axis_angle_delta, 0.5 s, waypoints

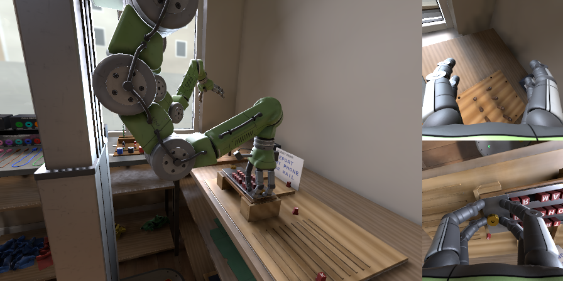R 390 -149 102, 0 0 -100, 16 99 0, 24, tips 19 -21 147, 18 19 147, -18 18 146, -18 -18 146. L 499 572 352, 59 52 -62, 78 -57 26, 126, tips 18 74 147, 18 -74 147, -18 -74 147, -18 74 147. Base. Camera 26 -619 425, 36 89 -27, 93 -36 5

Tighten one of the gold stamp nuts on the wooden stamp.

right position: 0.3 -1.3 0.1; rotation: 0.00 -0.01 1.00 44.8; gripper: 2.8; thumb: 0.0 -0.2 0.0; index: 0.0 0.3 0.0; middle: 0.0 -0.2 -0.2; ring: 0.0 0.2 -0.2
left position: 0.0 0.0 0.0; rotation: -1.00 0.06 -0.02 0.1
base: 0.0 0.0 0.0
